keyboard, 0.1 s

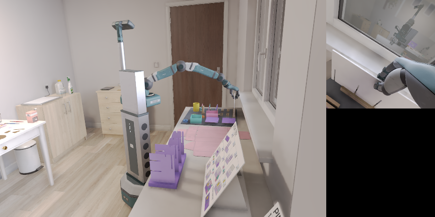R 620 500 1983, 12 98 18, 95 -7 -30, 0, tips 15 39 124, 21 52 125, 4 53 125. Base. Camera 669, -1 28 96, 100 5 0

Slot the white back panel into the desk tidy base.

> r15
